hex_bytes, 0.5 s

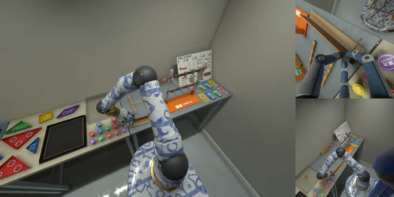R -117 685 410, 52 83 19, -79 56 -25, 11, tips 0 -12 145, 13 6 146, -12 6 146. Base. Head -22 48. Camera 739, 0 74 67, 100 0 0

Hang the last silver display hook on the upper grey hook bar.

7FF777749800800800FFF800800800800800800800800800800800800800800
